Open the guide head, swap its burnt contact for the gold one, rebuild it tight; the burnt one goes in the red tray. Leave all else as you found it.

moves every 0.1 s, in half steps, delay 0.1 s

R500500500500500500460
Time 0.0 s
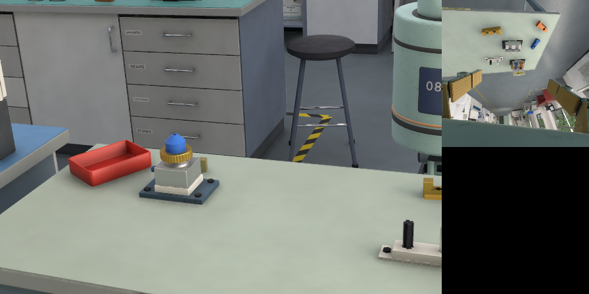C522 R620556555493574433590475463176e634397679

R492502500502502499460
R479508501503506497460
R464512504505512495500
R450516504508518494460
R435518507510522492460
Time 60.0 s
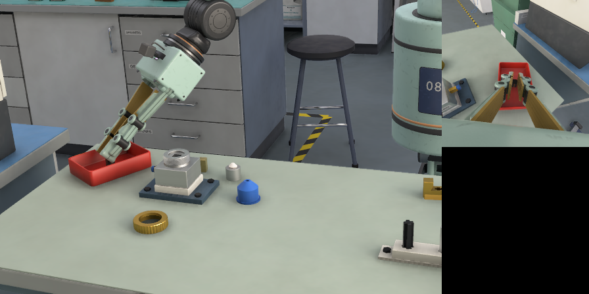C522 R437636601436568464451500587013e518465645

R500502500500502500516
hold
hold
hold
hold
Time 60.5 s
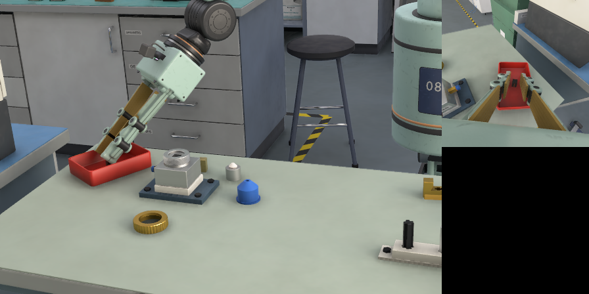C522 R437637601436568465452500588030e518465645

hold
R500498500
R500486500
R502472499
R506450499502496500500
R515438499502492500500
R535446500504484501500
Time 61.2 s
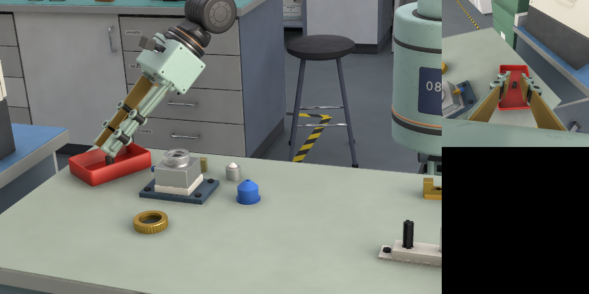C522 R437631601436568464451500587030e522461646

R555466494503474503503
R569486494503466503500
R577496496501462502500
R581502495500460502500
R584504493496460501500
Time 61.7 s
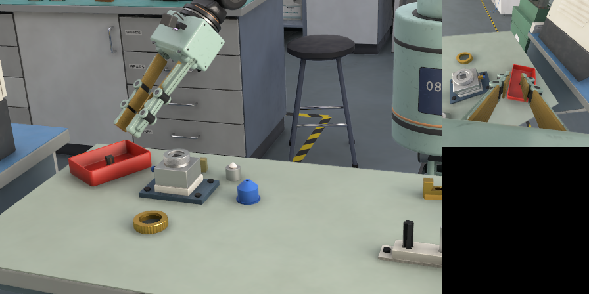C522 R452622600443568453433495574033e527451653

R584502493494460499500
R583504495494458499500
R579506496492458498500
R575512495488460497500
R561524494487460495500
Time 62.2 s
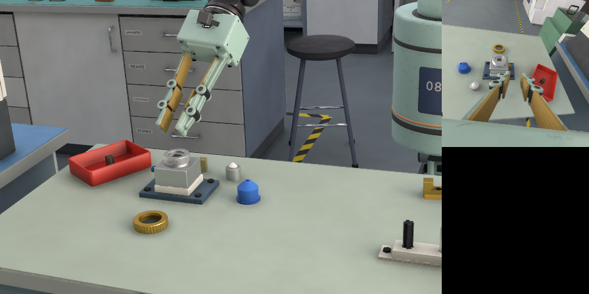C522 R473623599461565435412494547033e523451660

R550534496487462495500
R531536499489468495500
R516536502490476498500
R506526501492484498500
R500516500
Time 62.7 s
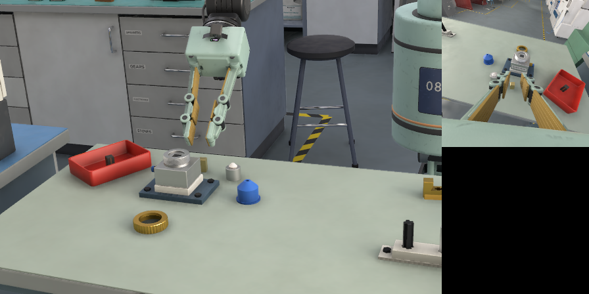C522 R484631598483559421402499521033e510465668

hold
hold
hold
hold
R501508496
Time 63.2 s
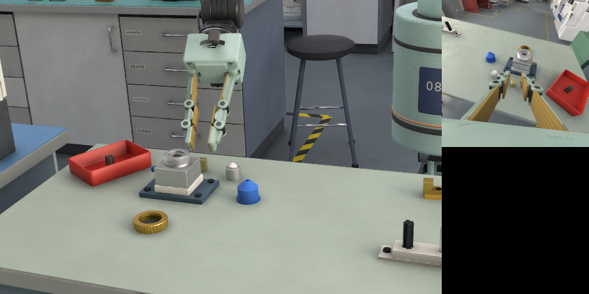C522 R484632598485558420402500519033e509466669

R500516492
R499524487
R499524487
R500518492
R499510496
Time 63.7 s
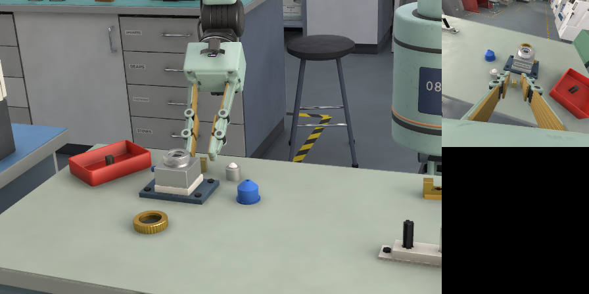C522 R484637595485558420402500519033e506471666

hold
hold
R500500500500500500477
hold
hold
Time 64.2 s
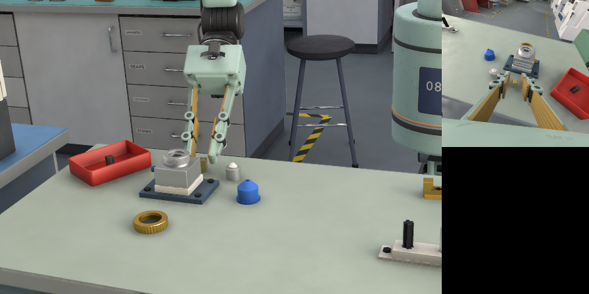C522 R484638595485558420402500519028e506471665

hold
hold
hold
R500500500500500500495
hold
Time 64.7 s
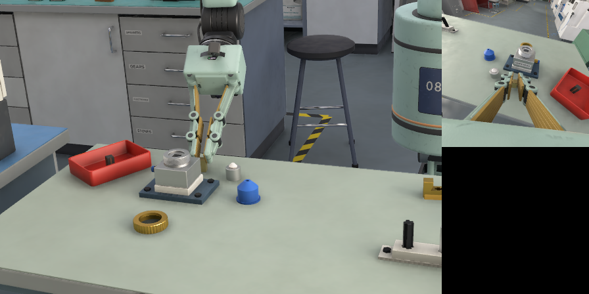C522 R484638595485558420402500519013e506471665

hold
R500488500
R500472500502504499500
R500444500502508499500
R499422496502512499500
R495408485502512500500
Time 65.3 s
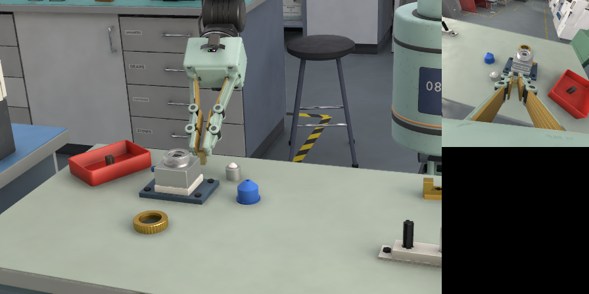C522 R484632595483559421402500522013e510465666

R487410468501514502500
R474434445500512502500
R466462426498510501500
R462488419498508501500
R468502427498506501500
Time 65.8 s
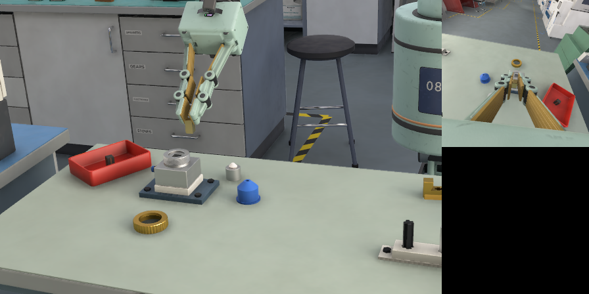C522 R478613582474560424405500532013e528448657

R479520452498504501500
R488534474498504501500
R496528493
R499518498
hold
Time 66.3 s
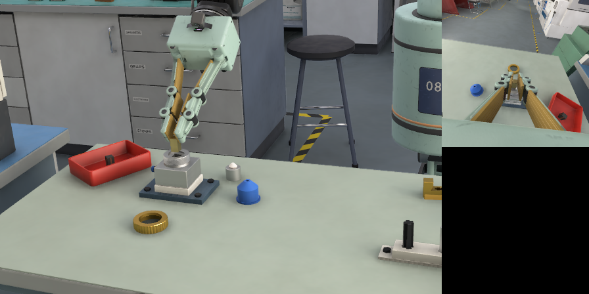C522 R474618573472559424406500535013e525454651

hold
hold
R500500502
R500504500
R500508500
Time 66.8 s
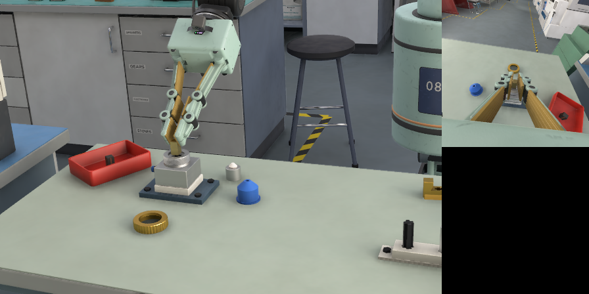C522 R474619573471559424406500535013e525455650

R500510500
R500508500
R502508500
R500510500
R500510500
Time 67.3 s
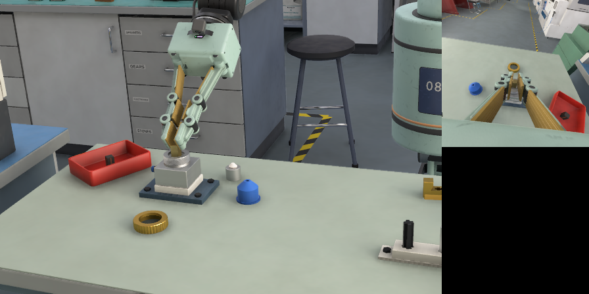C522 R474621573471559424406500535013e523457649

R500508500
hold
hold
R500500500
hold
hold
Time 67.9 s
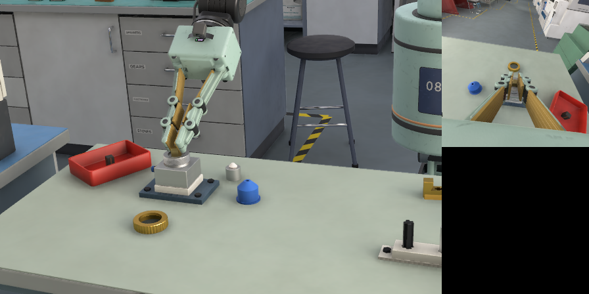C522 R474622573471559424406500535013e523457649

hold
R500500500500500500516
hold
hold
hold
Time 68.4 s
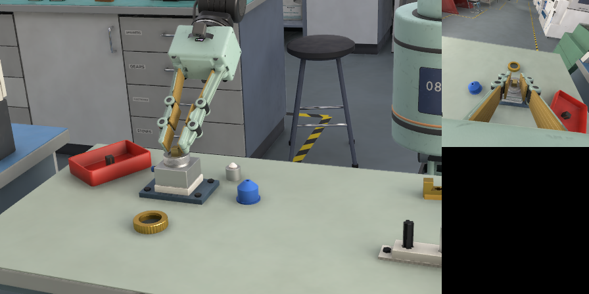C522 R474622573472559424406500535030e523457649

hold
R503494505
R505484514
R516468526499504498500
R533458535495508495500
R560464535494516492500
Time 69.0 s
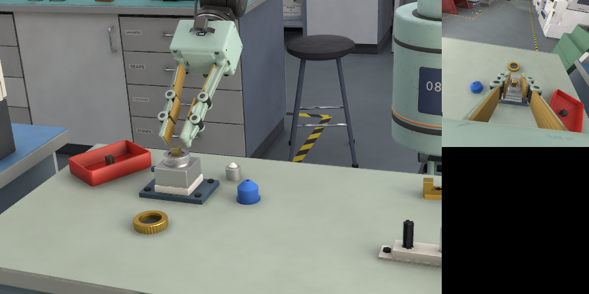C522 R475619576471559424407500536030e525454652

R579484529492526490517
R589504523494532492500
R591520524495536495500
R574544518500536500500
R553568512507534506500
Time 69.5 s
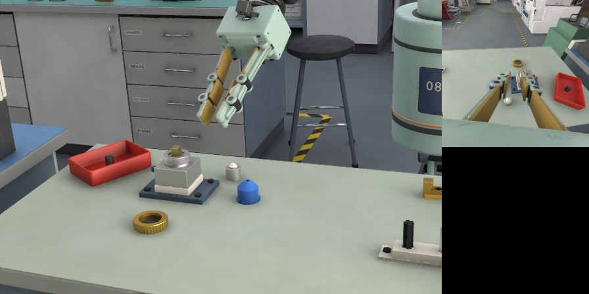C522 R497616584455556431420509559030e534452639

R527572506510526509500
R513562505510518509500
R503542503507512506500
R500524498503508503500
R500510498501504502500
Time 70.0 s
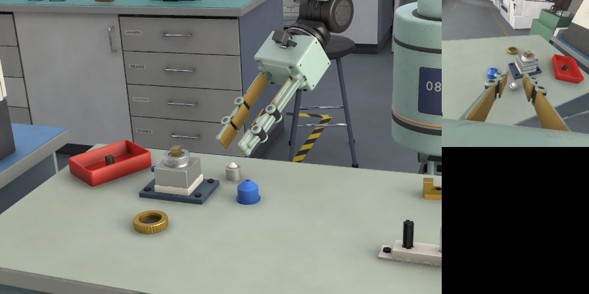C522 R502630586441557443431501572047e535465620

hold
hold
hold
R499512498
R495526495
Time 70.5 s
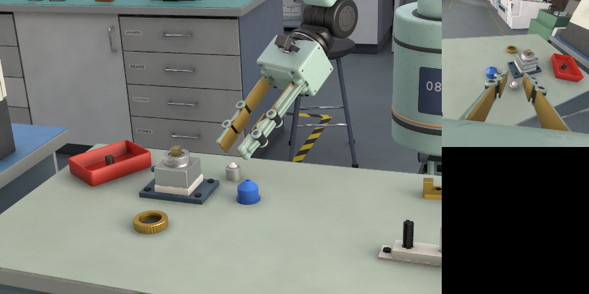C522 R502631585440557444432500573047e536467618

R492538492
R490542491
R491532494
R495520497
hold
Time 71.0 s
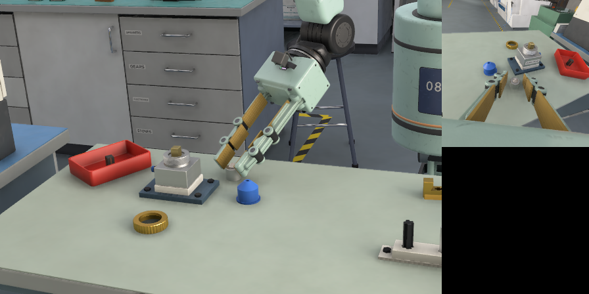C522 R500640584440557444432500573047e532476614

R500502500
R500500500500500500477
hold
hold
hold
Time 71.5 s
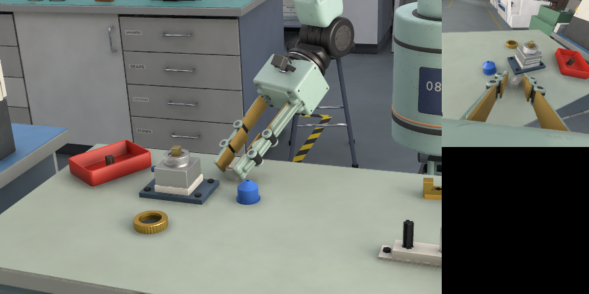C522 R500640583440557444432500573030e531477613

hold
R500500500500500500492
hold
hold
R500490500502500499504
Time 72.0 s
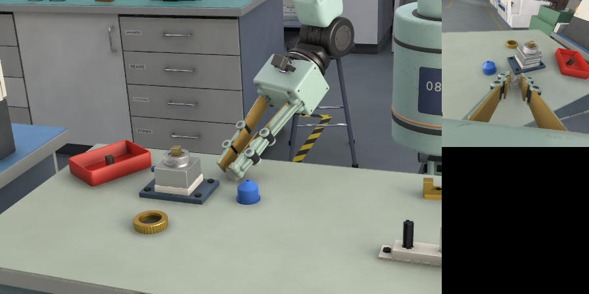C522 R500640583440557444432500573028e531477613

R500474500
R502448500503500497500
R500426500503500495500
R496410499505500495500
R487406495505500495500
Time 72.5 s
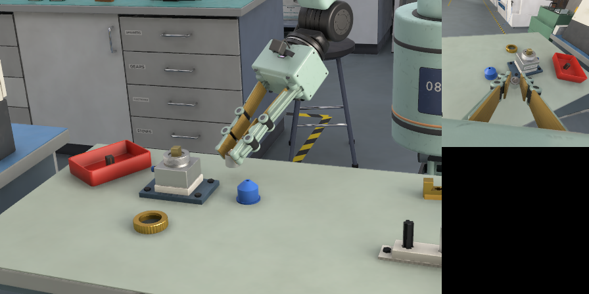C522 R500631583441559445432500573028e537464619

R466416486505502495500
R446428477503504495500
R426454466503504495500
R415478461505504497500
R417498462505504497500
